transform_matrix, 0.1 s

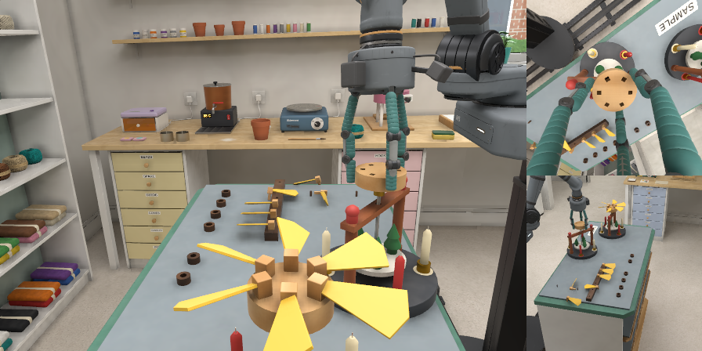R 404 337 1034, -3 16 -99, -16 97 16, 79. Base. Camera 526 959 1256, 11 -94 -33, -99 -10 -4
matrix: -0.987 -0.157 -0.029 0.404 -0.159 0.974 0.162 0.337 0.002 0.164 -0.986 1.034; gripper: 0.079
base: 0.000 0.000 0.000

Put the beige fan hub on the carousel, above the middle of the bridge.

matrix: -0.987 -0.157 -0.028 0.404 -0.159 0.974 0.163 0.337 0.001 0.165 -0.986 1.029; gripper: 0.071
